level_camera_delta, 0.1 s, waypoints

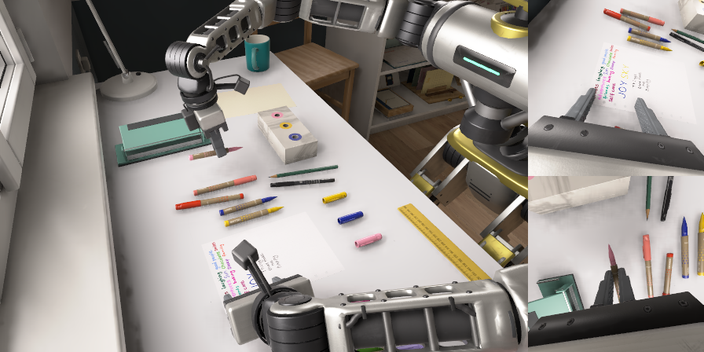R -111 482 668, 16 98 6, 40 -1 -92, 11. L -31 520 335, -27 69 67, 93 0 37, 70. Base. Camera 536, -2 64 77, 100 3 0

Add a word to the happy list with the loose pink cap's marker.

R503492478494497511489 L500503500499501500500 B500500500
